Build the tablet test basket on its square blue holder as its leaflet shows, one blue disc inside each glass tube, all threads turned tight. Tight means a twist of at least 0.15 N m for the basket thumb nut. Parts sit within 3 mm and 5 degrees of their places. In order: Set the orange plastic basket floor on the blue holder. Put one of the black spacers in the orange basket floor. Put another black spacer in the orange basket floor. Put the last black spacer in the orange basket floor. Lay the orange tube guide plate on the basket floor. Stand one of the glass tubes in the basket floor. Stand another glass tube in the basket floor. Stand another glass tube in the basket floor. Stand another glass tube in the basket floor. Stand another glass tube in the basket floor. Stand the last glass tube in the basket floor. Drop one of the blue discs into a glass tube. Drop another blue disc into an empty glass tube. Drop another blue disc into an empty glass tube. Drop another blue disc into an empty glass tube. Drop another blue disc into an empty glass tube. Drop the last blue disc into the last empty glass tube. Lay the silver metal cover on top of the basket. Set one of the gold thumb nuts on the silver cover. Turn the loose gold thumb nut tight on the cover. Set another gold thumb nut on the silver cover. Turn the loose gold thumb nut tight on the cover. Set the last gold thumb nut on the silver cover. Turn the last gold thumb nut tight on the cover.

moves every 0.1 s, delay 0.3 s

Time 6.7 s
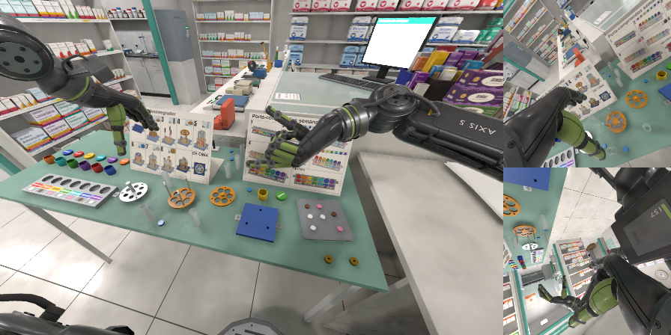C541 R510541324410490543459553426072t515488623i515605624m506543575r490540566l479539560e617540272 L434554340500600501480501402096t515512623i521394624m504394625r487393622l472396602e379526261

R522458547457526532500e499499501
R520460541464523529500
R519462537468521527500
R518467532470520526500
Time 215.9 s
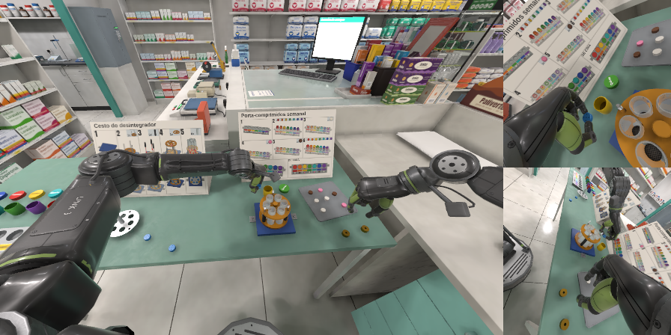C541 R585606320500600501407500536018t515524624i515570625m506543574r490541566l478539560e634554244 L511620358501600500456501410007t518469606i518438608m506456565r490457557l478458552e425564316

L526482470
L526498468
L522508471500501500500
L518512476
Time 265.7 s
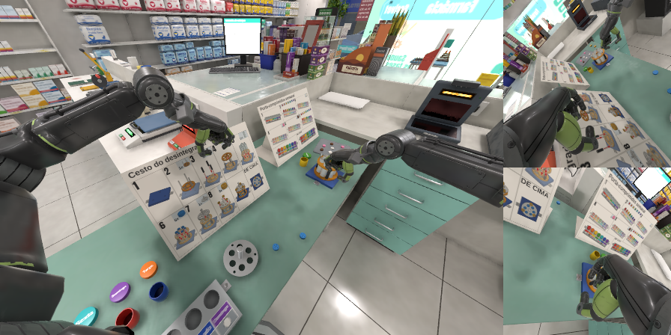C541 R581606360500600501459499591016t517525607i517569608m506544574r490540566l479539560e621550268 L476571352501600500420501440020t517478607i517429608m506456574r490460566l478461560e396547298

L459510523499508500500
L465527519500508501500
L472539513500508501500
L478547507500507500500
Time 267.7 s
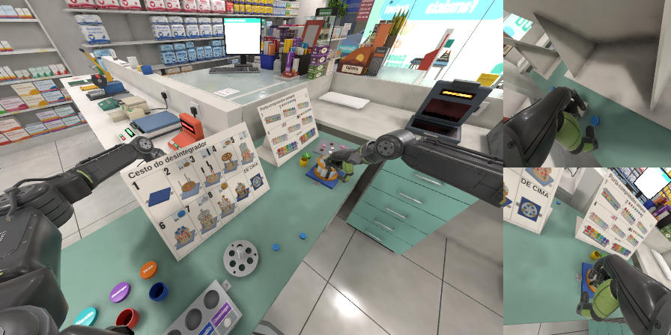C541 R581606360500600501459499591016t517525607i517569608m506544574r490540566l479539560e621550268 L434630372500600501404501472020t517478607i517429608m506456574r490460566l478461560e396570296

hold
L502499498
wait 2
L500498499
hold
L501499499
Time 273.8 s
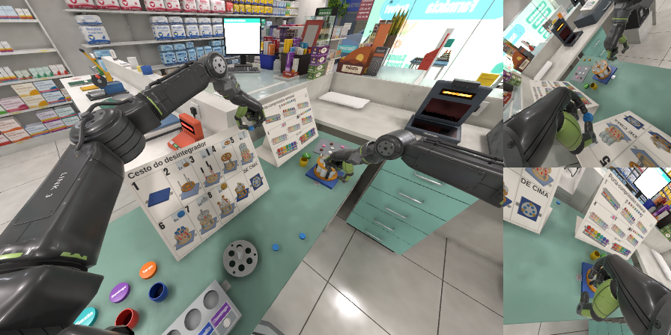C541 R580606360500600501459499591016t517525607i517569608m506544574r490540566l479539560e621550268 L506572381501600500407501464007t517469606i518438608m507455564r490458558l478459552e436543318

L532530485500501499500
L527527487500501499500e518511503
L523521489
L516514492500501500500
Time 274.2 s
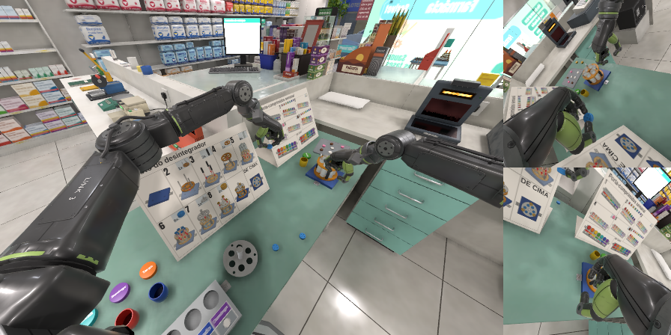C541 R580606360500600501459499591016t517525607i517569608m506544574r490540566l479539560e621550268 L522587375500600501406501466007t517469606i518438608m507455564r490458558l478459552e442550320

L510509494500501500500
L504504496
hold
hold
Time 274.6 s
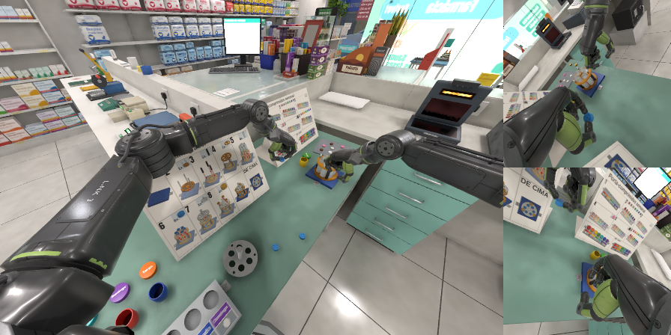C541 R580606360500600501459499591016t517525607i517569608m506544574r490540566l479539560e621550268 L533597371501600500406501467007t517469607i518438608m507455564r490458558l478459552e448553320

hold
hold
hold
L497499499
hold
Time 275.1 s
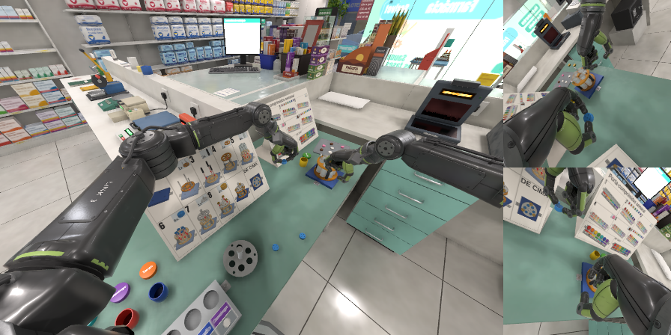C541 R580606360500600501459499591016t517525607i517569608m506544574r490540566l479539560e621550268 L534598370501600500405501467007t517469607i518438608m507455564r490458558l478459552e449554320

L497499499
hold
hold
hold
B502497499
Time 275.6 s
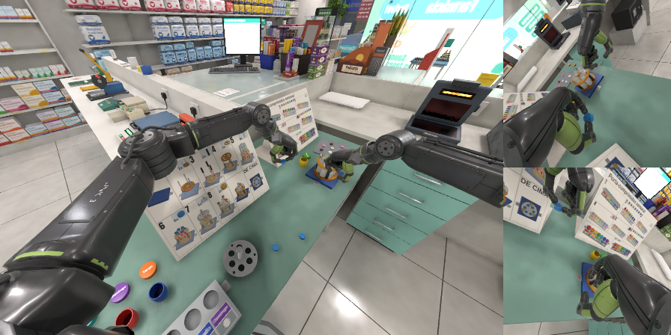C541 R580606360500600501459499591016t517525607i517569608m506544574r490540566l479539560e621550268 L533599370501600500406501467007t517469607i518438608m507455564r490458558l478459552e448554320

B508489498
B517478495
L504500501 B526466492
B532458490
B535453490
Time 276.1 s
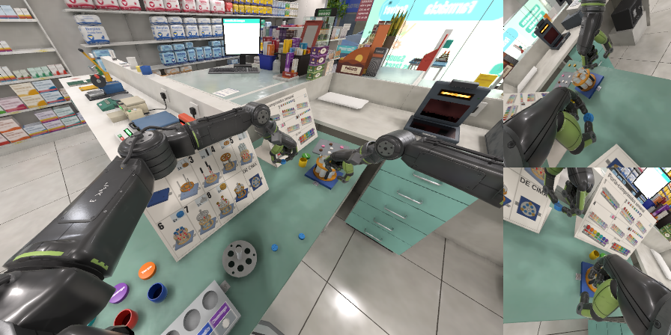C541 R581606360501600501459499591016t517525607i517569608m506544574r490540566l479539560e622550269 L534598371501600500406501467007t517469607i518438608m507455564r490458558l478459552e450554321

B536452489
B534455490
B529462491
B523470493
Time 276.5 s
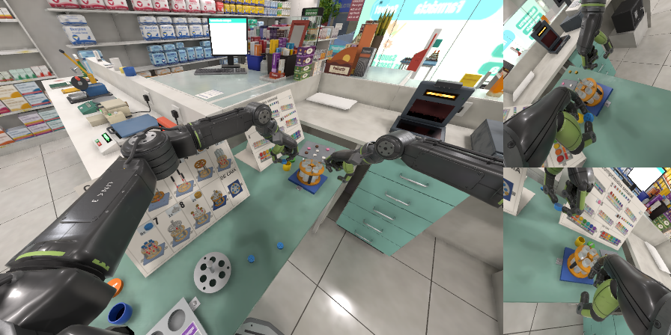C542 R581607360500600500460500591016t517525607i517569608m506544574r490540566l479539560e621550268 L534599371501600500405501467007t517469607i518438608m507455564r490458558l478459552e450554320

B514481496
B506492498
hold
hold
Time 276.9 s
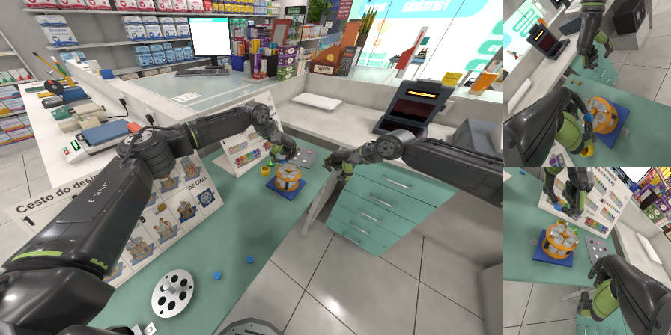C542 R579606359500600501459499591016t517525607i517569608m506544574r490540566l479539560e619550267 L532599370500600500406500467007t517469607i518438608m507455564r490458558l478459552e446554320

hold
hold
hold
hold
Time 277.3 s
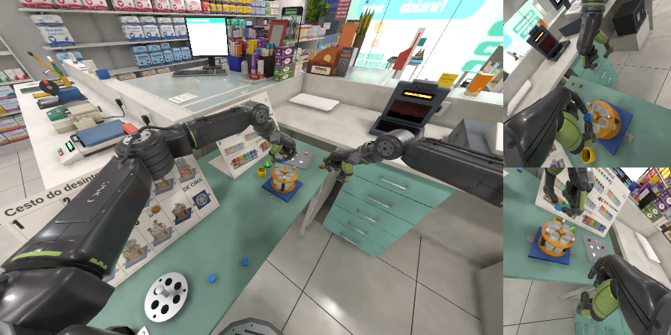C541 R580606359500600501459499591016t517525607i517569608m506544574r490540566l479539560e621550268 L533598370501600500406501467007t517469607i518438608m507455564r490458558l478459552e447554320

hold
hold
hold
L499510498
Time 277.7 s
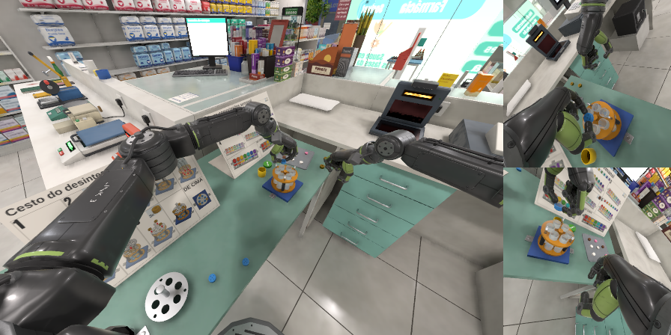C542 R580606360500600501459499591016t517525607i517569608m506544574r490540566l479539560e620550268 L533599370501600500405501467007t517469607i518438608m507455564r490458558l478459552e448554320

L500521499
L499528499
L499526499
L498519498
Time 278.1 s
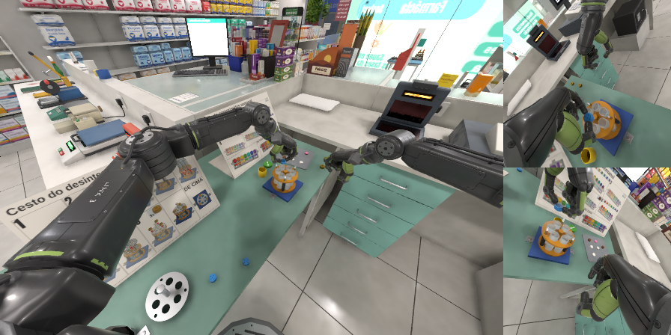C541 R580606360500600501459499591016t517525607i517569608m506544574r490540566l479539560e621550268 L534600370501600500406501467007t517469607i518438608m507455564r490458558l478459552e448555320

L498511498
L498505499
L499502499
hold
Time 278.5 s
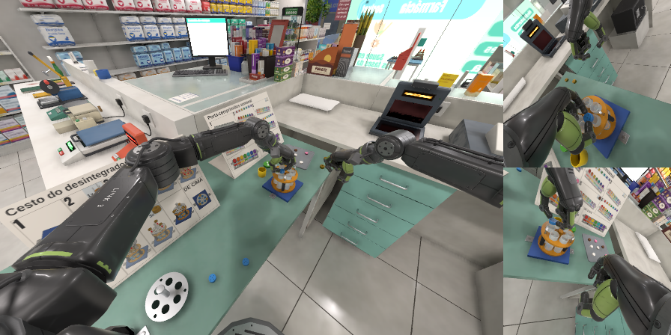C541 R580606359500600501459499591016t517525607i517569608m506544574r490540566l479539560e621550268 L534611370501600500406501467007t517469607i518438608m507455564r490458558l478459552e449561320

hold
hold
L499499499
L500500499
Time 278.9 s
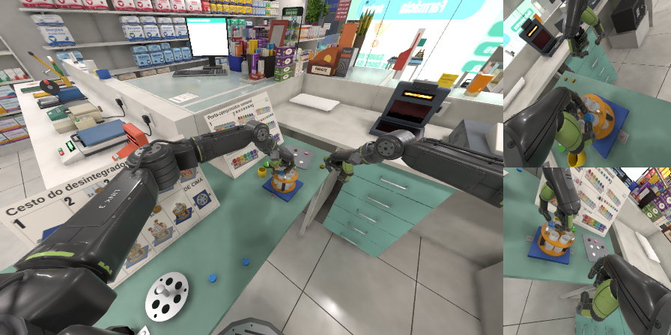C541 R580606360500600501459499591016t517525607i517569608m506544574r490540566l479539560e621550268 L534613370501600500406501467007t517469607i518438608m507455564r490458558l478459552e449562320

L500502499
L499503499
L498503499
hold
hold
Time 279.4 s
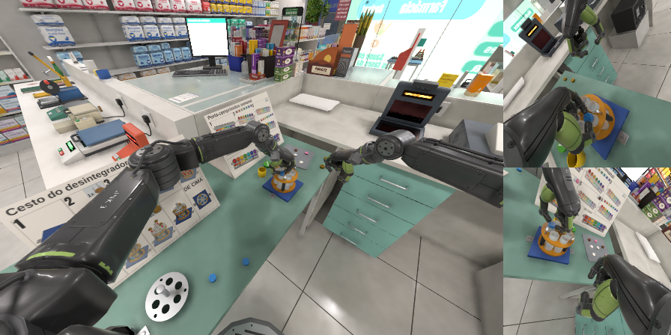C541 R580606360500600501459499591016t517525607i517569608m506544574r490540566l479539560e621550268 L534614370501600500406501467007t517469607i518438608m507455564r490458558l478459552e449563320

L499499499
hold
hold
hold
hold
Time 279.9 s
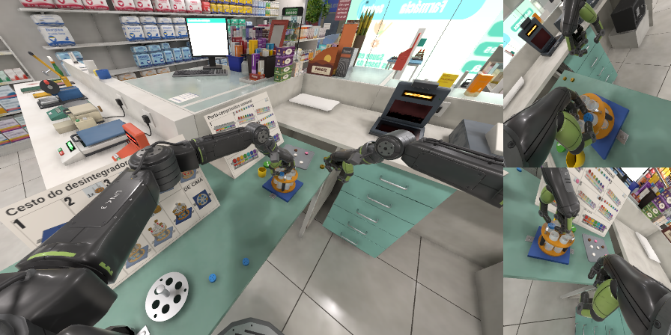C541 R580606360500600501459499591016t517525607i517569608m506544574r490540566l479539560e621550268 L534614371501600500406501467007t517469607i518438608m507455564r490458558l478459552e449563320

hold
Lt500498499i501504498
Lt500499500i500501500
Lt500501500i500499500
Lt500503500i500497500
L498499499t499506500i499494500
Li499494500m500501505r500500502l500502502
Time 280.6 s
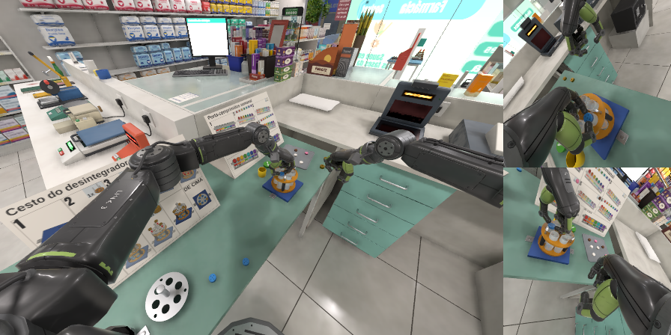C541 R580606360500600501459499591016t517525607i517569608m506544574r490540566l479539560e621550268 L534614371501600500406501467008t517469607i518438608m507455564r490458558l478459552e449563320

Lt500503500m500501507l501502503
Lm500501507r500501506l500501505
Lm500500505
Lm500500503r500501505l500500503
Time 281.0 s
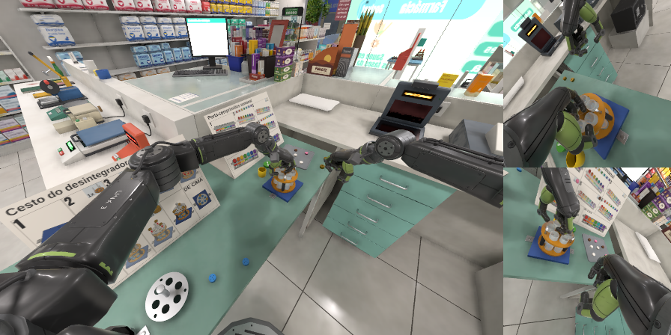C541 R580606360500600501459499591016t517525607i517569608m506544574r490540566l479539560e621550268 L534614371501600500406501467016t517475607i517432608m507456567r490458559l478460553e449563320

Lm500500502r500500502
Lr500500502l501500502
hold
R498498498 L499497499
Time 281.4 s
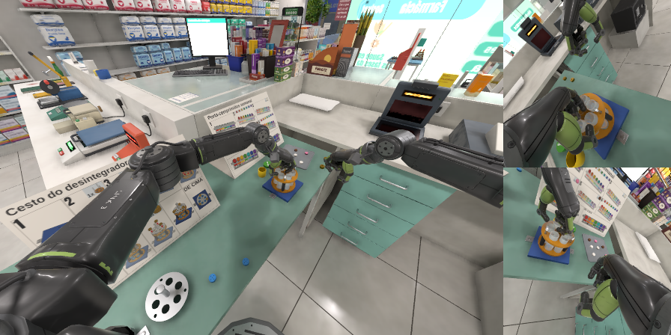C541 R580606360500600501459499591016t517525607i517569608m506544574r490540566l479539560e621550268 L534615371501600500406501467016t517475607i517431608m507456573r490460565l478461558e449563320

R493491495 L498492499
R487486490 L496484499
R475491481500501500500 L487473500500499499500e490485501
R465502472t500497500i500503500 L478464501500498499500
R459510467500501500500 L468462503500497500500
R456512466500502500500 L463462504500497500500
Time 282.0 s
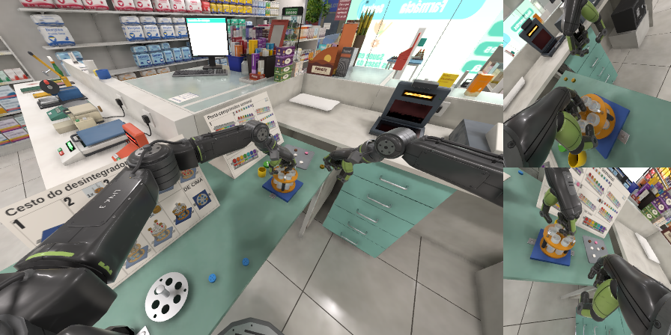C541 R578603358500600501459499591016t517525607i517569608m506544574r490540566l479539560e621549267 L533612371501600500406501467016t517475607i517431608m507456574r490459566l479461560e448562320

R456512466 L462462505500497500500
R456511466500501500500e491500511 L463461505499496500500
R457511466500501500500 L463461505499496500500
R457511466499501500500 L463461505500497500500e482482494
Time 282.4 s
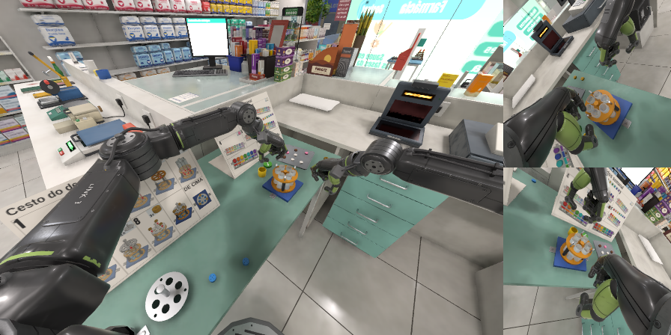C541 R562607345500600501462499592020t517523607i517572608m506544574r490540566l479539560e622548266 L521596372501600501407501464016t517475607i517431608m507456574r490459566l479461560e438554320

R457511466499502500500 L462462505500497500500e484481494
R457512466 L463463504500496500500
R457513466500501500500 L464464504500496500500
R458513466500501500500 L467465504500497501500
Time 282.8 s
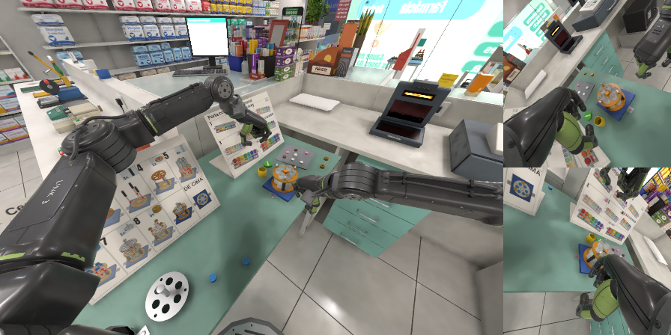C541 R544612331501600501463499593020t517523607i517572608m506544574r490540566l479539560e618548271 L506580375502600501409502459016t517475607i517431608m507456574r490459566l479461560e428547317

R458514466500502501500 L471470503499497501500
R459513466e461516526 L477476502
R460511467500501500500 L484482501500499500500
R463510469 L490488500
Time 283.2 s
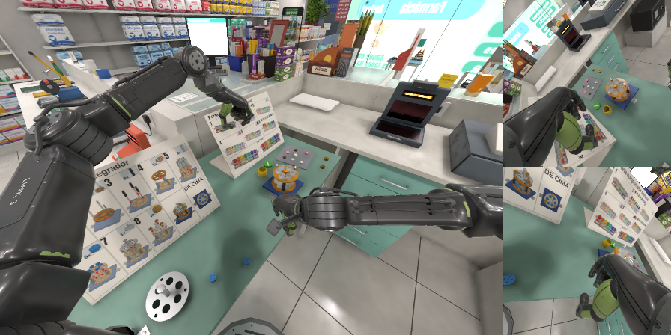C541 R525618317501600501465500594020t517523607i517572608m506544574r490540566l479539560e609554282 L490564377502600501411502454016t517475607i517431608m507456574r490459566l479461560e422540314

R469512474500501500500 L495493500
R476513480 L499497499
R486513487
R494511493e490506502
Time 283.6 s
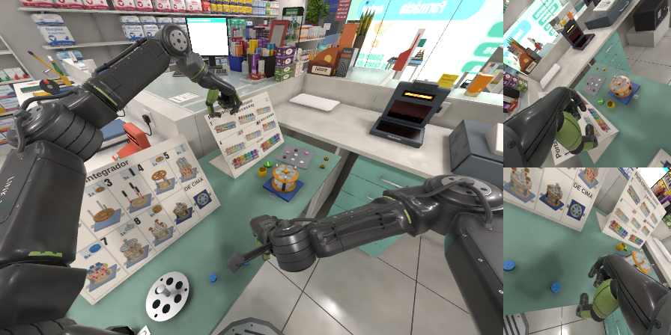C541 R508623303500600501467499594020t517523607i517572608m506544574r490540566l479539560e591562292 L483557378502600500412502452016t517475607i517431608m507456574r490459566l479461560e420537312

R499507497e496503500
R500502498500500500500e499501500 L501499498500499500500
hold
hold
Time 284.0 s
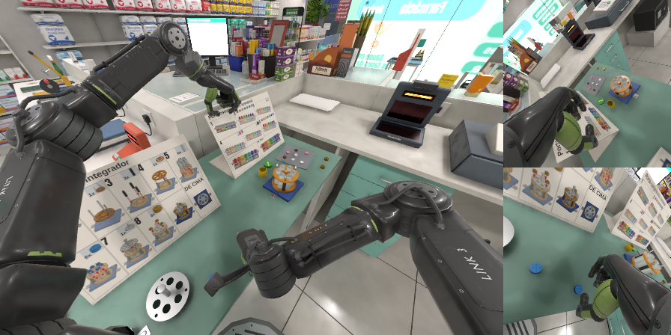C541 R501629298500600501468499595020t517523607i517572608m506544574r490540566l479539560e581568295 L482556378502600500412501452016t517475607i517431608m507456574r490459566l479461560e421537312

hold
L501499499
R502499500
R503499500
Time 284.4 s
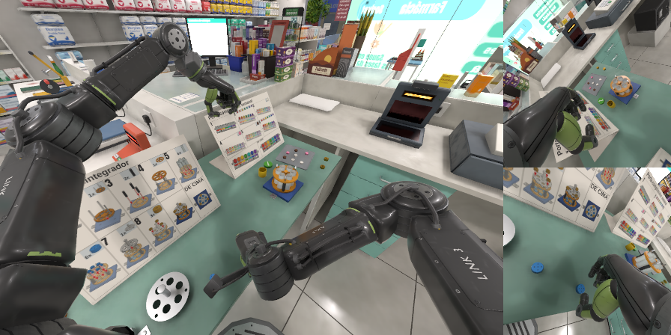C541 R500630298500600501468499595020t517523607i517572608m506544574r490540566l479539560e581568295 L482557378502600500413501452016t517475607i517431608m507456574r490459566l479461560e420537312

hold
hold
hold
R501505498
R501511498
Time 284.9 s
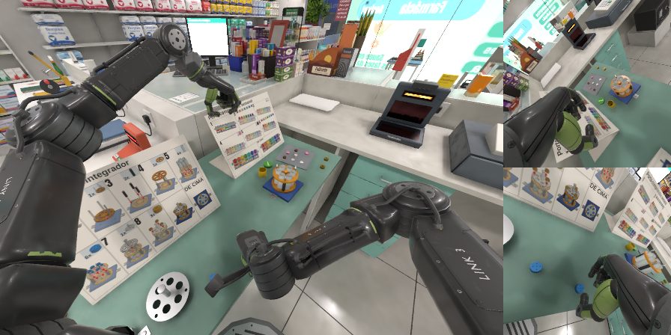C541 R501630298500600501468499595020t517523607i517572608m506544574r490540566l479539560e581568295 L482557379502600500413501452016t517475607i517431608m507456574r490459566l479461560e420537312

R501514498
R501513499
R501511498
R501507499
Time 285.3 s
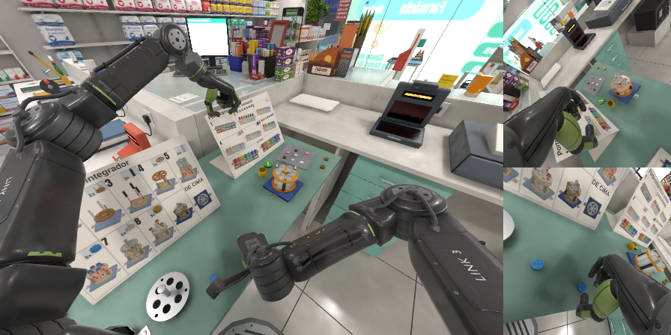C541 R501633298501600501468500595020t517523607i517572608m506544574r490540566l479539560e581570295 L482557379502600500413501452016t517475607i517431608m507456574r490459566l479461560e420537312

hold
hold
Rt500506500i500494500
Ri500497499
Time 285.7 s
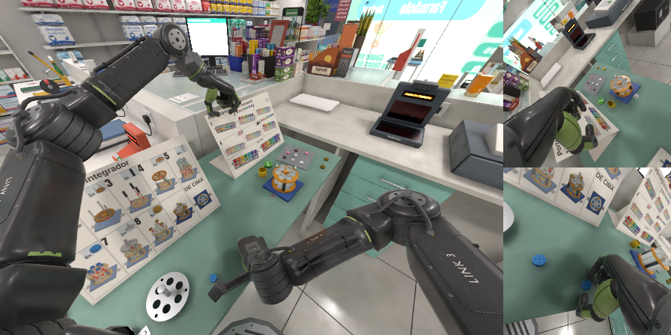C541 R501638298500600501468499595020t517523607i517572608m506544574r490540566l479539560e581573294 L482557379502600500413501452016t517475607i517431608m507456574r490459566l479461560e420537312

Rt500503499i500497499m500500499r500500499l500500499
Rt501507500i501495500m500500501r501500500l500499500
Rt500506500l500500501
Rt500501500m500500501r500500501l500500501
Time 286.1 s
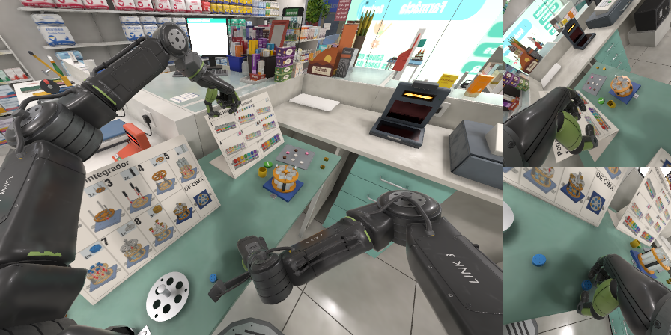C541 R501638298500600501468499595014t517527607i517568608m506544574r490540566l479539560e581573294 L482557379502600500413501452016t517475607i517431608m507456574r490459566l479461560e420537312

Rt500497500i500499500
Rt500497499i500498499m500500499r499500499l500500499
Rt500502499i500495498m500500497r500500497l501500497
hold
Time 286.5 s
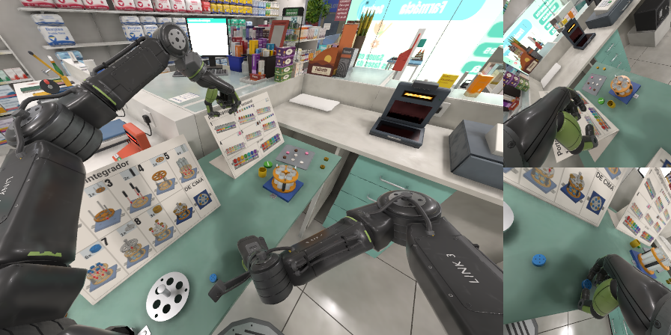C541 R501638298500600501468499595008t517531607i518564608m506544575r490540566l478539560e581573294 L482557379502600500413501452016t517475607i517431608m507456574r490459566l479461560e420537312

Rm500500497r500500497l501501497
Rt500503499i500496499m500500497r500500497l501500497
Rm500500497r500500497
Rt501503499i501496499m500500497r500500497l500500498
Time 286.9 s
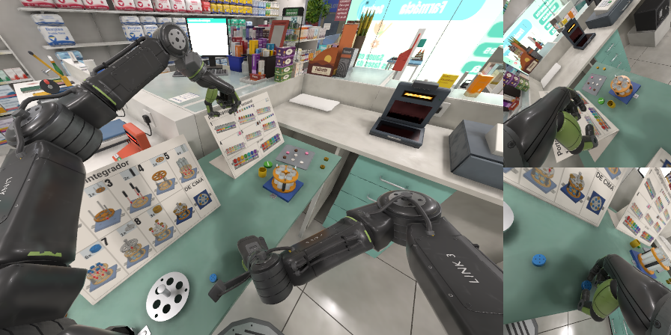C541 R501638298500600501468499595008t517530606i518562607m506544572r490540563l479539557e581573294 L482557379502600500413501452016t517475607i517431608m507456574r490459566l479461560e420537312

Rm500500497l500501498
R501498499m500500497r500501498
R501491500
R503484504m500501498r500501499l500501499e504486502
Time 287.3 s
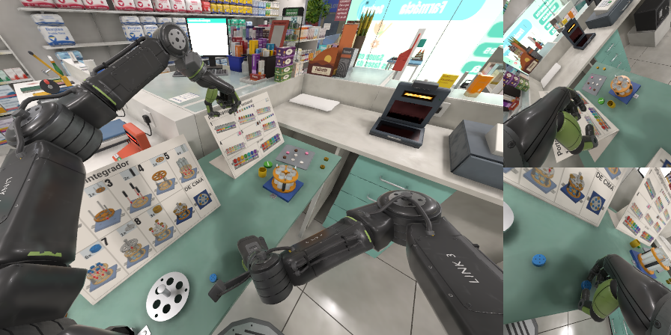C541 R501638298500600501468499595007t518531606i518562608m506544568r490540560l479539554e581573294 L482557379502600500413501452016t517475607i517431608m507456574r490459566l479461560e420537312

R508477517e513476501
R513473530
R517474540r499501499
R520479545
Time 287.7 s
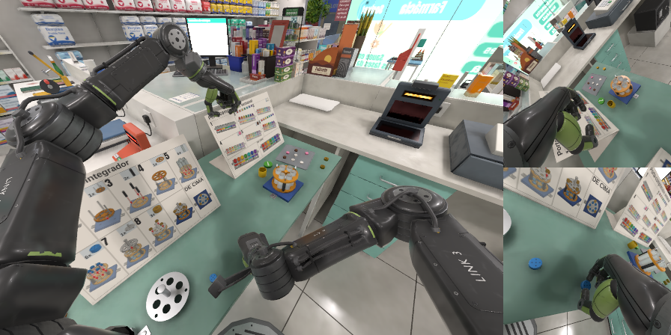C541 R502633299500600501467499595007t518531606i518562608m506544565r490541558l479541553e582570294 L482557379502600500413501452016t517475607i517431608m507456574r490459566l479461560e420537312

R521480548e521479492
R520480548e517480493
R519480547e512485495
R520482548e508487496 Le502499501
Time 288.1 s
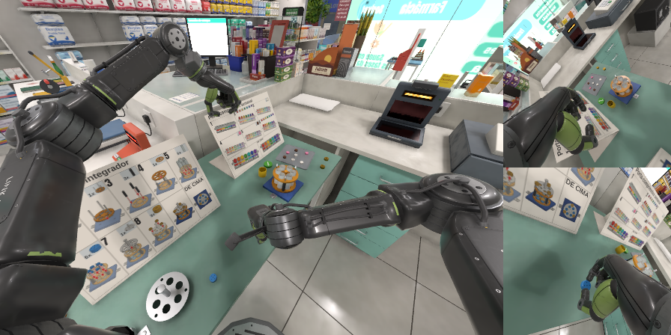C541 R509623317501600500468500595007t518531607i518562608m506545565r490542558l478541553e592560292 L482557379502600500413501452016t517475607i517431608m507456574r490459566l479461560e420537312

R520484548
R520484549
R519484549
R520486549
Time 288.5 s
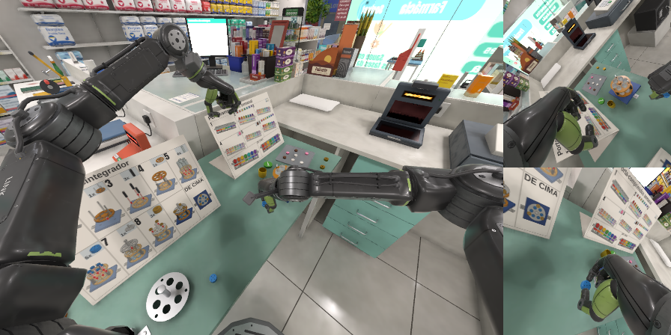C541 R518616339501600500467500595007t518531607i518562608m506545565r490542558l478541553e597553289 L482557379502600500413501452016t517475607i517431608m507456574r490459566l479461560e420537312

R521489550e488500506
R522492548e484500508
R522495542
R521499535
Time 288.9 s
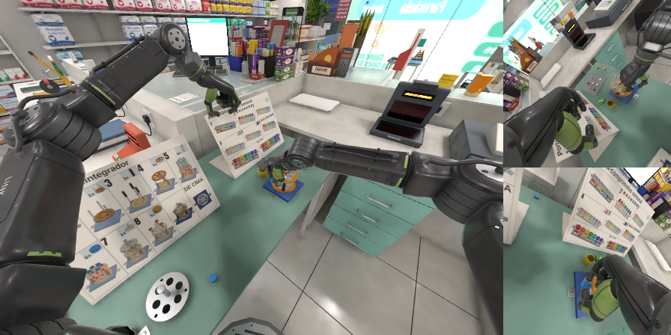C541 R526609360500600500468500595007t518531607i518562608m506545565r490542558l478541553e595551290 L482557378502600500413501452016t517475607i517431608m507456574r490459566l479461560e420537312

R517505526
R512507517
R508508509
R504506504
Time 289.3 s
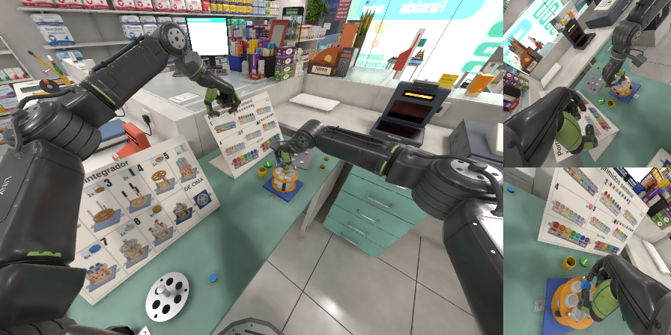C542 R535608378500600500467500595007t518531607i518562608m506545565r490542558l478541553e589552293 L482556378502600500413501452016t517475607i517431608m507456574r490459566l479461560e420537312

R501504500
R501501499
hold
hold
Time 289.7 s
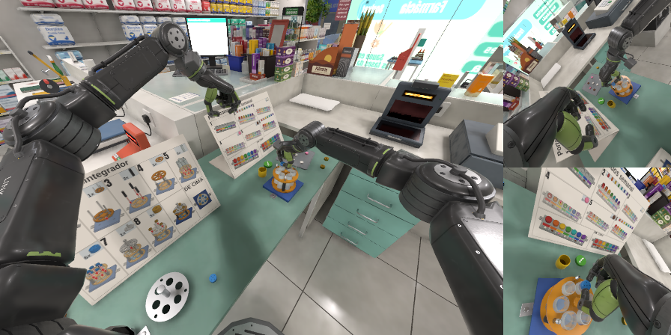C542 R538612382500600500468500595007t518531607i518562608m506545565r490542558l478541553e586556294 L482556378502600500413501452016t517475607i517431608m507456574r490459566l479461560e420537312

hold
hold
hold
R500498497
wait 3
